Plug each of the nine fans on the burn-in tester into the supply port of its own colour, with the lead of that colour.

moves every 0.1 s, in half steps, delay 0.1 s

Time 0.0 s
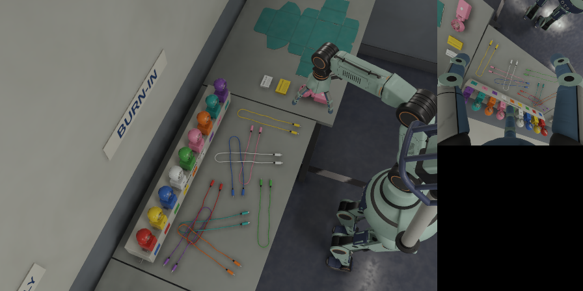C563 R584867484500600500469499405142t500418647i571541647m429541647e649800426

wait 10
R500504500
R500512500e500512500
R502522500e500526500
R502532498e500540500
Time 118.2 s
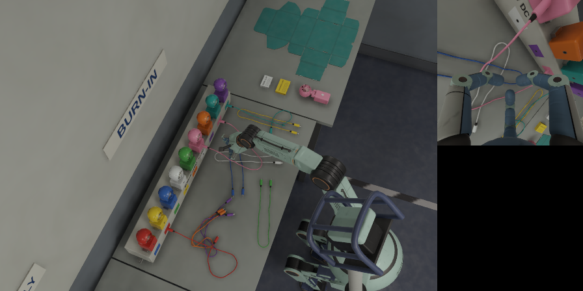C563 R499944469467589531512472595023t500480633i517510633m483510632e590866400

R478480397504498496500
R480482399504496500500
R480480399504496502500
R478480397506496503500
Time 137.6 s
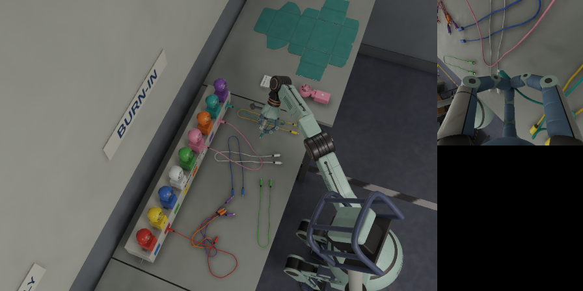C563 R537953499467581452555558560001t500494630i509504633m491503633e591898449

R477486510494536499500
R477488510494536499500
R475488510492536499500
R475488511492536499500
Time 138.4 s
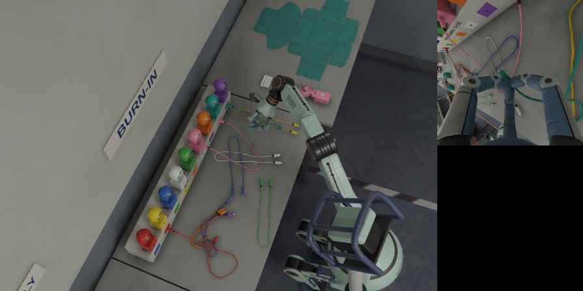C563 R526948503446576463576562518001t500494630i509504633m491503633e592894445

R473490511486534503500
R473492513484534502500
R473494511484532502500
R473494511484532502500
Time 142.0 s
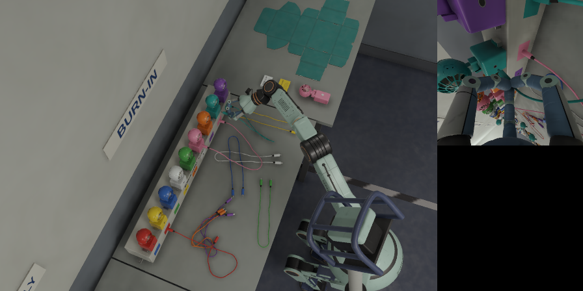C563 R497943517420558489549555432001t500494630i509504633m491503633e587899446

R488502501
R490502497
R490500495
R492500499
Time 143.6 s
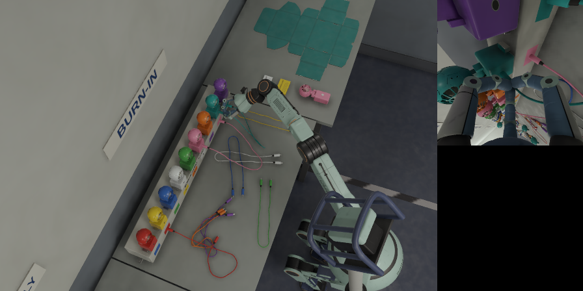C563 R493943518419558489549555432001t500495630i509505633m491505633e584904449

R507502495
Rt500504497i487493490m513493490
R502500500t500504498i488494491m512494491
R500500502t500505497i487494490m513494490
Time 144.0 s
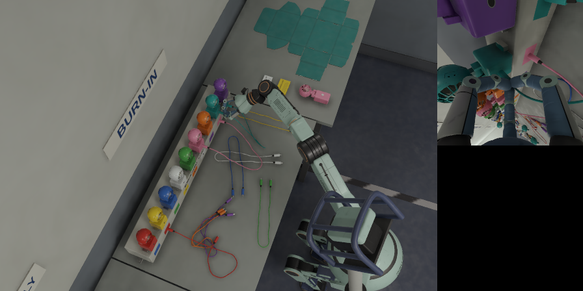C563 R493943518419558489549555432001t500494630i509504633m491504634e585903448

Rt500504498i489495492m511495492
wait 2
Rt500502499i491496493m510496493
Rt500496500i497500496m503500496
Rt500489502i505504498m495504498
Rt500487503i508506499m492506499
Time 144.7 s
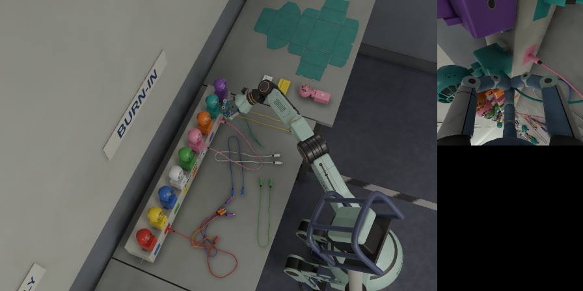C563 R493943518419558489549555432004t500490631i509504632m491504632e585903448

Rt500490502i509507500m491507500
Ri506504501m494504501
hold
hold
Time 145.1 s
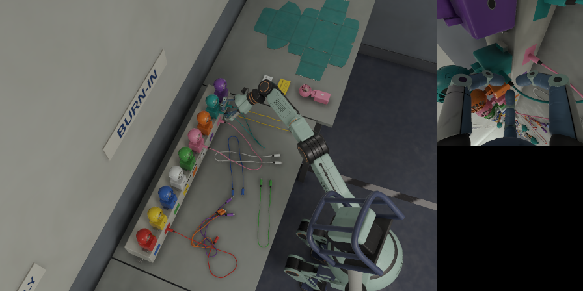C563 R493943518419558489549555432024t500480633i517510632m483510632e585903448

hold
R500498500
R512492499
R534484497
R549476477496502498500
R550478445488504495500
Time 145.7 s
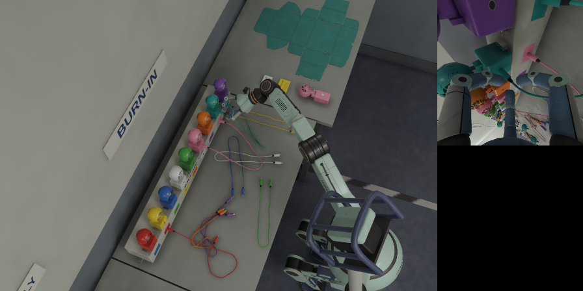C563 R499940516420558489549554431024t500480633i517510632m483510632e588896444

R538484425489498491500
R521492428499488490500
R508500441511482491500
R503502452519476492500
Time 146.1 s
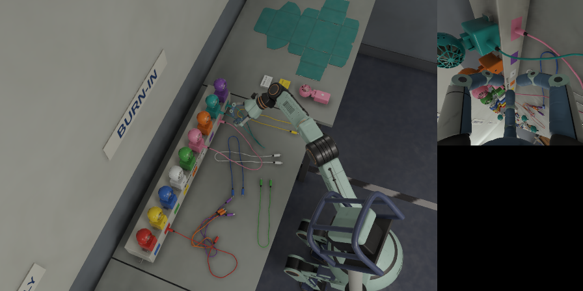C563 R505938502423562484554550432024t500480633i517510632m483510632e590883434

R500502462523472492500
R497504466523470492500
R497502468523472494500
R499502468523472494500
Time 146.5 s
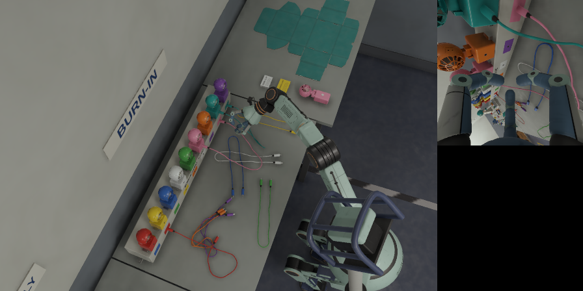C563 R505939494430569481568556453024t500480633i517510632m483510632e589881429

R499504468523470494500
R497504470523470494500
R497502470521470494500
R497502470521470496500
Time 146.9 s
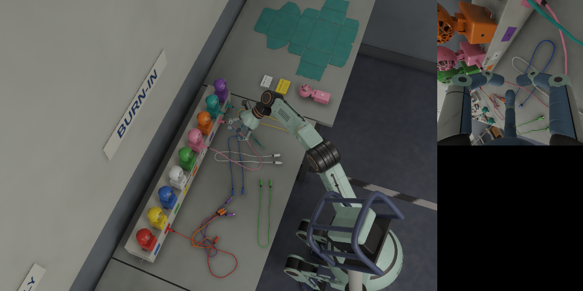C563 R505939487437575479578559480024t500480633i517510632m483510632e588879426

R497504472521470496500
R497504474521468496500
R497504474521468496500
R497504474519470496500
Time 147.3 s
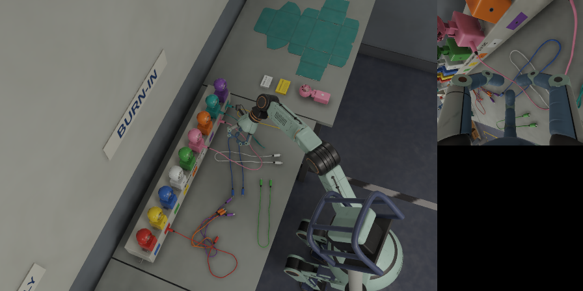C563 R505940480446581477581558511024t500480633i517510632m483510632e587877423

R495504471519468496500
R497504474518468498500
R497504474518468498500
R497504474519468496500
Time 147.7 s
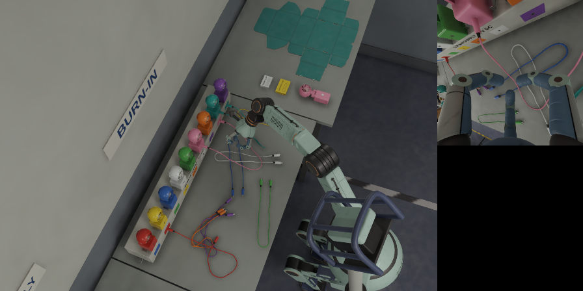C563 R504941475452585477577553535024t500480633i517510632m483510632e586876420

R494504475517468496500
R494504475516468498500
R496506476514466497500
R496506476514466497500
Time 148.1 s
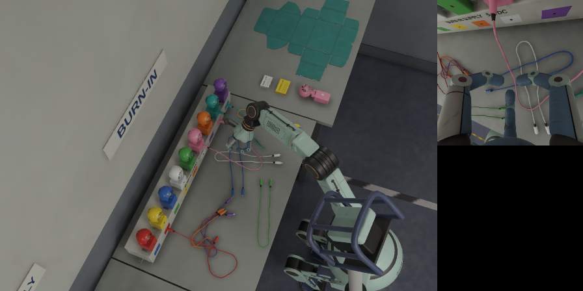C563 R503943468461589477564544562024t500480633i517510632m483510632e585876418

R494504475514468497500
R494504475516468498500
R496504478515466495500
R496506478515466495500
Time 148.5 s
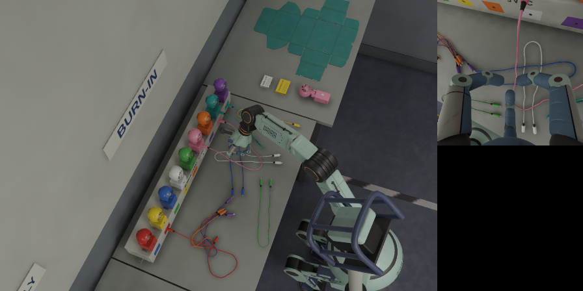C563 R502944463469593479547535581024t500480633i517510632m483510632e583876415

R494506477514466497500
R494504475512466497500
R496506476512466497500
R496506478512466497500
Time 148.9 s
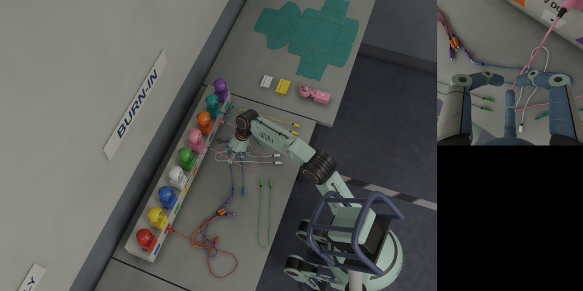C563 R502945458476595481525525594024t500480633i517510632m483510632e582875413

R494504477513466495500
R494504479513466495500
R494506477510464497500
R496506478510466497500
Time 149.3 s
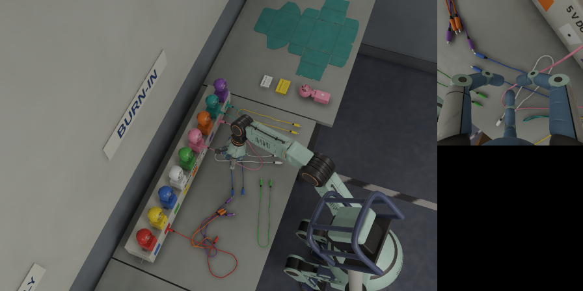C563 R501946453483597484499516599024t500480633i517510632m483510632e581875411

R496506478511466495500
R496506478511464495500
R494506479509466495500
R494506479509466495500
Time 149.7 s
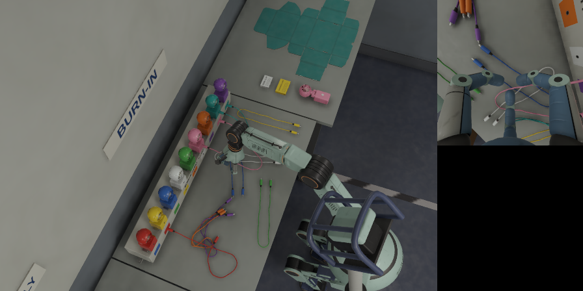C563 R500947449489599488477509597024t500480633i517510632m483510632e579875408

R494506479509464495500
R496506478509464495500
R496506479509466495500
R494506479509466495500
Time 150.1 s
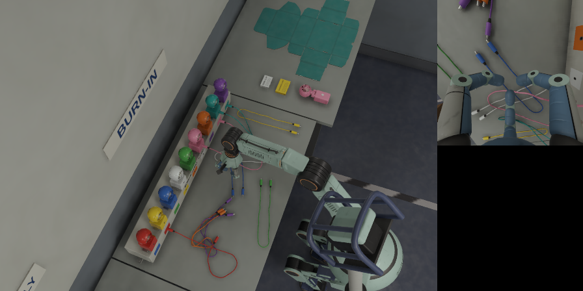C563 R499949444496600493449504586024t500480633i517510632m483510632e577876406

R494508479509464495500
R496508479507464493500
R496506479507464493500
R494506479507466493500
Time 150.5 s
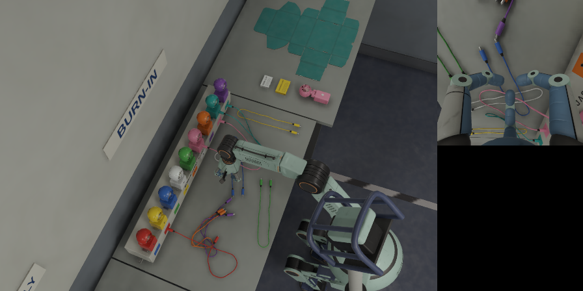C563 R498950440501600498430502572024t500480633i517510632m483510632e576876404

R494506479507466493500
R494508479507464493500
R496508479507464493500
R496508479507464493500
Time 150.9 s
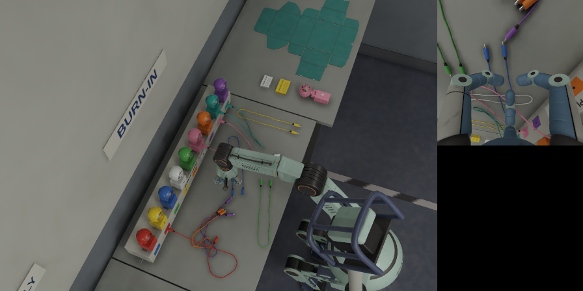C563 R497952435507600505412503548024t500480633i517510632m483510632e574877401

R495504485505472494500
R497502494
hold
hold
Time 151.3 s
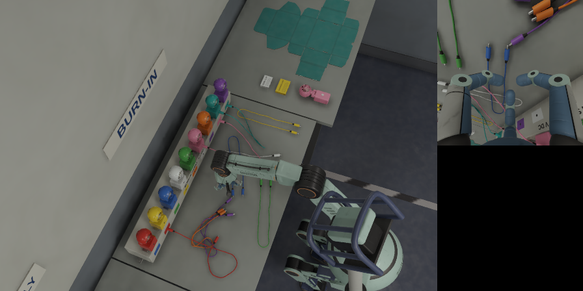C563 R497953433508599508407505536024t500480633i517510632m483510632e573877400

R499502492502486496500
R496506483507470493500
R494508479507464491500
R496508481505464488500
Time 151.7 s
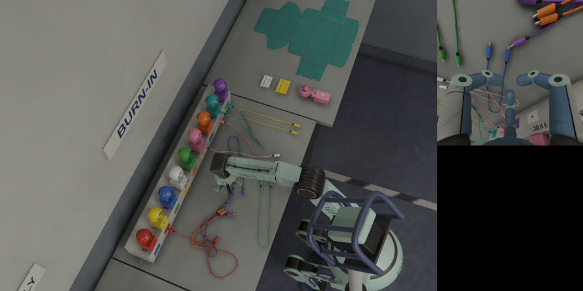C563 R496954431511599513402508520024t500480633i517510632m483510632e572877398

R496508481505466488500
R496510481505466488500
R496510481505466488500
R496508483505466488500
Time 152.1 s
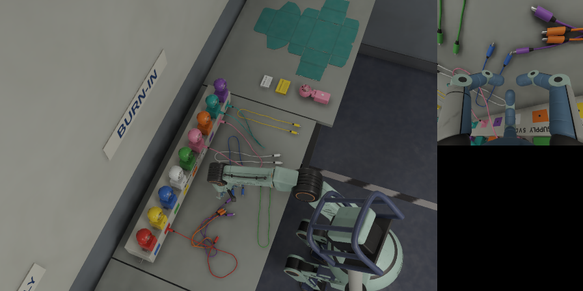C563 R496956427514597520401515497024t500480633i517510632m483510632e570878396

R496508483505466488500
R496510483505466488500
R496510483505466486500
R496510483505466486500
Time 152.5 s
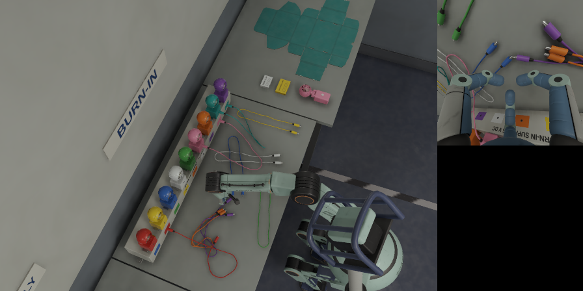C563 R495957424517595528407524473024t500480633i517510632m483510632e568879393

R496510483505466486500
R496510483505466486500
R496510483506466484500
R495510485506468484500
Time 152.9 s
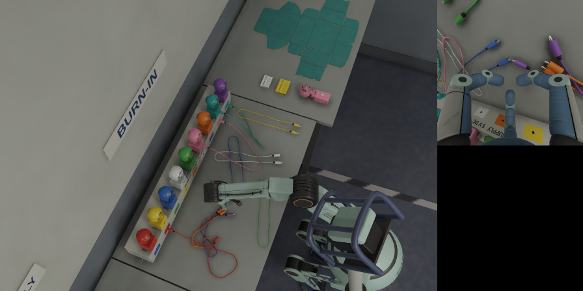C563 R494960421518592536420535451024t500480633i517510632m483510632e566880391

R495512485506468484500
R497512488506468482500
R497512488506468482500
R497512490506468482500
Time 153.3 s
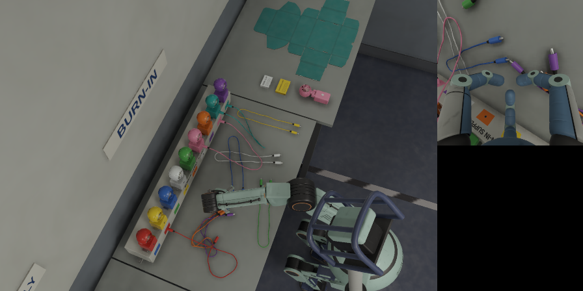C563 R493962418520587545442548434024t500480633i517510632m483510632e564882388

R497514492504468482500
R497514492504470480500
R499514494506474481500
R498514496506478484500
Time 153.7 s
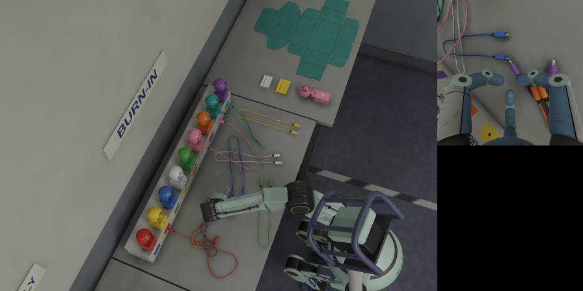C563 R493965416520583552463556426024t500480633i517510632m483510632e562884386

R498508498503486492500
hold
R500500500500500500500
hold
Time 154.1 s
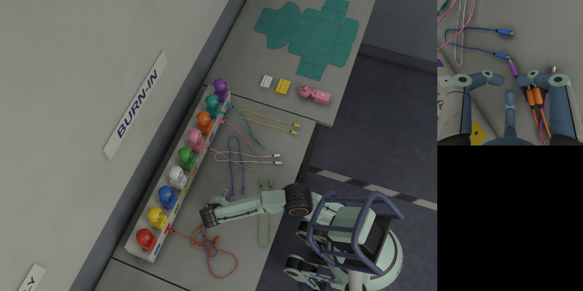C563 R492966416520581555472559424024t500480633i517510632m483510632e561885385

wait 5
R506510505500494500500
R509520507500490500500
R509520507
R507516507500498500500t500506500i496498500m504498500
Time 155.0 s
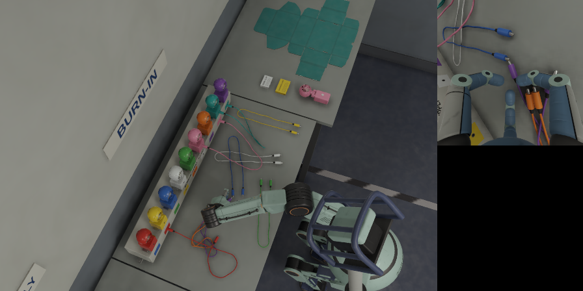C563 R494969417518581556476559423024t500480633i517510632m483510632e562883386

R504514504
R502512502i496498500m504498500
R500508500t500504500i496497500m504497500
Rt500504500i496498500m504498500
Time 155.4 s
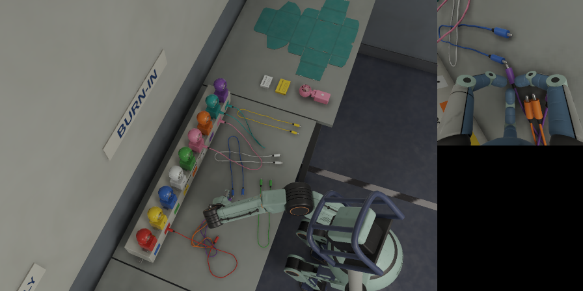C563 R494972418517581556476559423014t500486633i514507632m487507632e562884386

Rt500504500i496498500m504498500
Rt500499500i499501500m505498500
Rt500501499i497499498m502499498
Rt500504497i494497496m505497496
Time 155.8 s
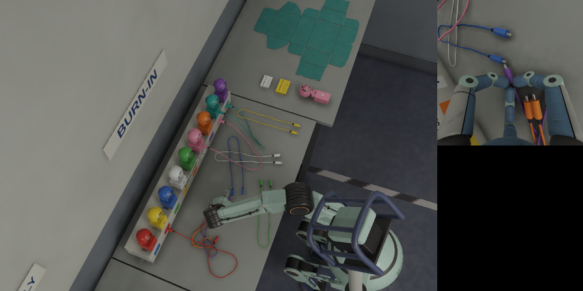C563 R494972417518581556476559423009t500488633i512507633m489506633e562884386

R500500500t500504498
R500498500t500504498i494497496
R498494500i494497496m505498497
R500490500t500502499i494497496m506498496
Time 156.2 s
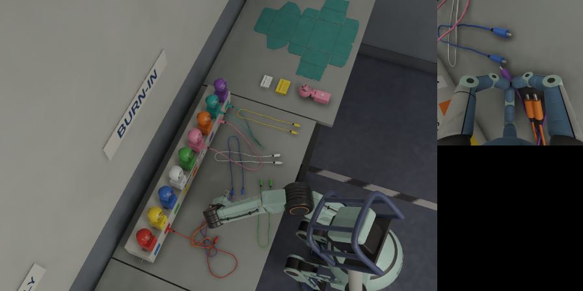C563 R494971418518581556476559423005t500491630i510505632m490504632e562884386

R500484500t500502499
R500478500t500503499i494497496m507498496
R500474500i493497496m508497495
R500472500t500504499
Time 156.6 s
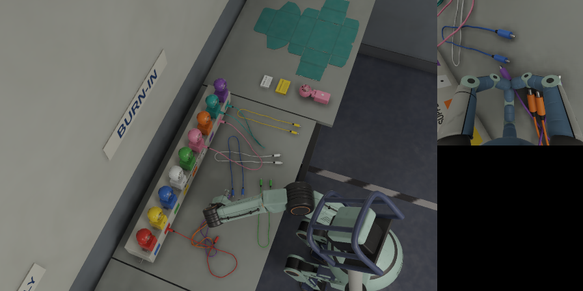C563 R494967417517581556476559423002t500493630i509505631m491504631e564882386

R500476500i492496495
R500484500m509497494
R500492500
Rt500504498i492495494
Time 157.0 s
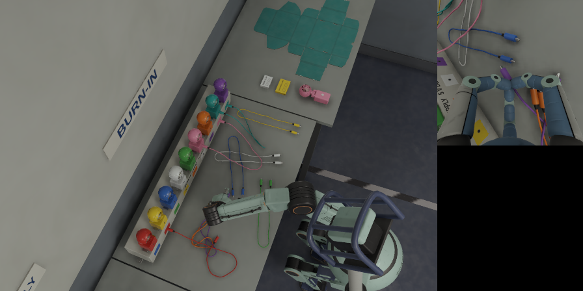C563 R494963417517581556476559423001t500494630i509505632m491504632e565881386

hold
hold
R502468500499498506500
R502434500499492512500
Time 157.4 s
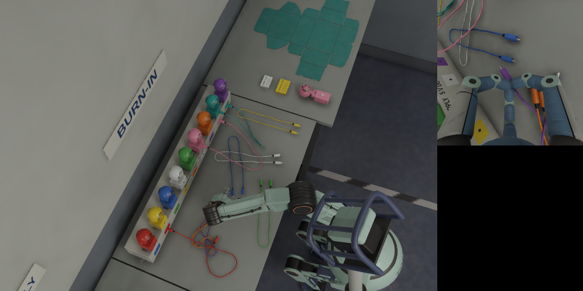C563 R494962417517581556476559423001t500494630i509505632m491504632e566880386

R504412500498482516500
R502404500496472516500
R502406500499468514500
R500406500501466514500
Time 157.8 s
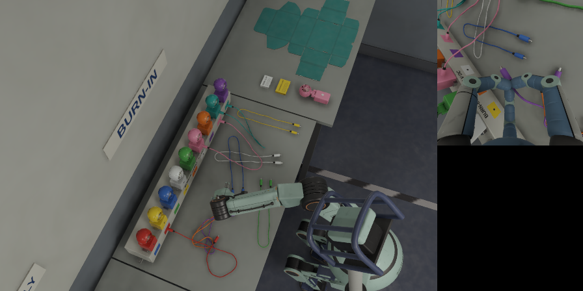C563 R494941418496583556484555418001t500494630i509505632m491504632e581869387

R500414500503466514500
R500416500505466515500
R502416500507466513500
R502418500509466513500
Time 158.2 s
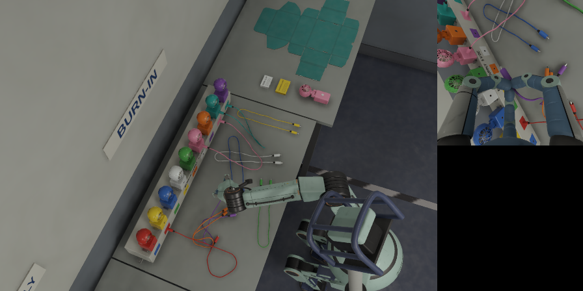C563 R493922417473579554499556417001t500494630i509505632m491504632e597862387

R500422500511468513500
R500420500511468513500
R500418500513468513500
R500418502517470514500
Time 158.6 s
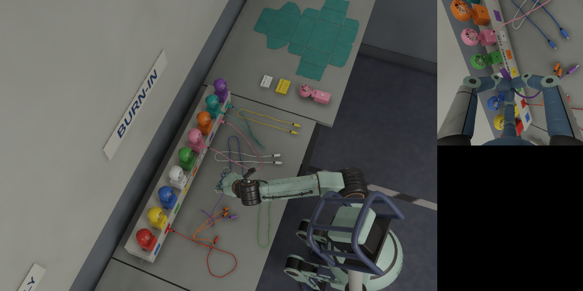C563 R493904417452571552513564424001t500494630i509504632m491504632e610858388

R500418500519470514500
R500418500519472514500
R500416502521472514500
R498416502523474514500
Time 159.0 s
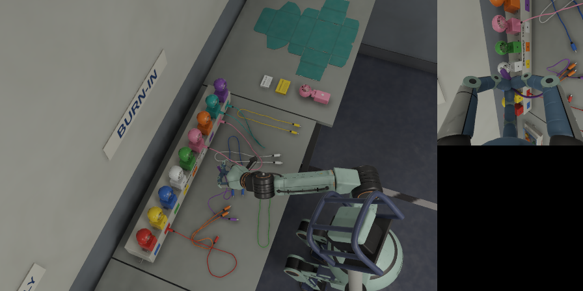C563 R492886417435558549521575438001t500494630i509504632m491504632e620856389

R498412500525476515500
R500414500525478515500
R500408500527478515500
R498408500527480515500
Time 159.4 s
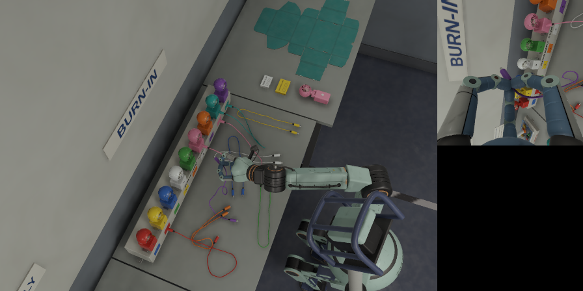C563 R491869417423544546522586454001t500494630i509504632m491504632e626856389

R498404500528482517500
R498404500530484517500i490495493m510495493
R500398500530486517500t500505497i489494492m511495492
R500398502528488517500t500506496i488494491m512494491
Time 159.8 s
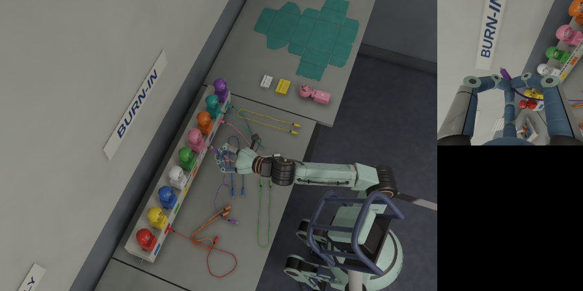C563 R491847417413524543516596477001t500494630i509504632m491504632e629856388

R498396502528490519500m513494490
R498396500528492519500i487493490
R498398500526494519500
R498396500524496521500
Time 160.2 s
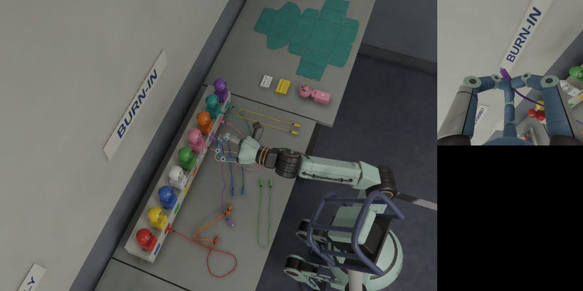C563 R490821417408502539502600500001t500494630i509504632m491504632e627856388

R498394502520496522500
R498396502516498522500
R500394502510500525500
R498398500503500526500
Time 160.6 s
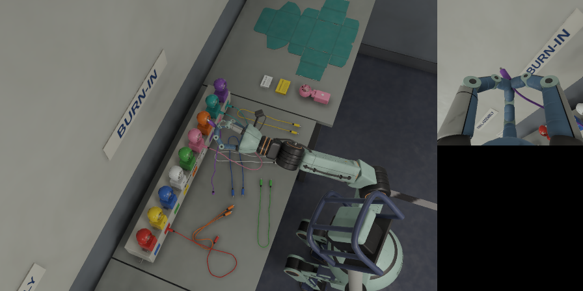C563 R490797417409482537486598512001t500494630i509504632m491504632e620856388

R498408500502500524500
R498428500500500520500
R500458502499500514500
R500486502
